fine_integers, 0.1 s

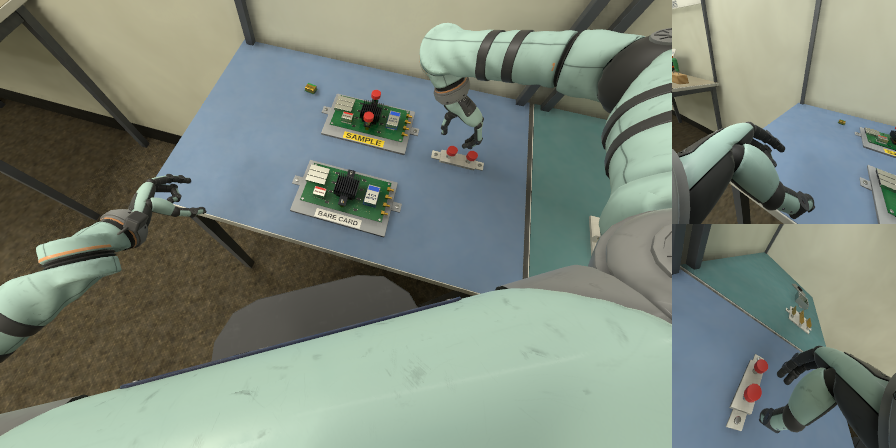R 444 -398 90, 2 -3 -100, -76 -65 0, 43, tips 13 12 104, 20 67 105, 5 67 105. L 400 182 131, 23 -73 -65, -95 -31 0, 42, tips 13 -2 104, 13 -77 105, 5 -36 62. Base. Head -14 63. Camera 86 -15 609, 37 -11 -92, -24 -97 2
44387,-39837,9037,28345,-13034,554,4259,1259,1177,10407,1998,6691,10506,544,6701,10471,40048,18241,13070,20005,-14531,9240,4207,1292,-188,10415,1278,-7680,10499,529,-3631,6215,0,0,0,-2409,11077

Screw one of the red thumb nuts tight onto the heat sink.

44565,-41135,7216,28435,-13269,30,4320,1271,1129,10410,1994,6706,10505,542,6723,10476,40047,18251,13065,20004,-14532,9241,4193,1293,-133,10396,1272,-7725,10483,530,-3632,6227,3,1,2,-2406,11074
